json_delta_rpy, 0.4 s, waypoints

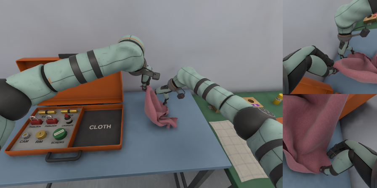R 666 -141 13, 0 0 -100, 44 90 0, 34, tips 12 16 105, 18 63 105, 3 62 105. L 587 -54 182, 5 -2 -100, -91 42 -5, 0, tips 11 -31 104, 18 -40 105, 3 -41 105. Base. Camera 166 -7 493, 76 -6 -64, -6 -100 1

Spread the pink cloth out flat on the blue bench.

{"right": {"position": {"x": -0.4, "y": -0.1, "z": -2.9}, "grip": 0.30, "thumb": {"thumb_x": 0.0, "thumb_y": 6.0, "thumb_z": 0.0}, "index": {"index_x": 0.0, "index_y": -4.0, "index_z": 0.0}, "middle": {"middle_x": 0.0, "middle_y": -5.0, "middle_z": 0.0}}, "left": {"position": {"x": 0.3, "y": -0.1, "z": -0.3}, "thumb": {"thumb_x": 6.6, "thumb_y": -36.4, "thumb_z": -21.5}, "index": {"index_x": -3.8, "index_y": 23.2, "index_z": -14.4}, "middle": {"middle_x": 1.8, "middle_y": 12.8, "middle_z": -7.8}}, "base": {"forward": 0.0, "left": 0.1, "turn_left": 0.0}}
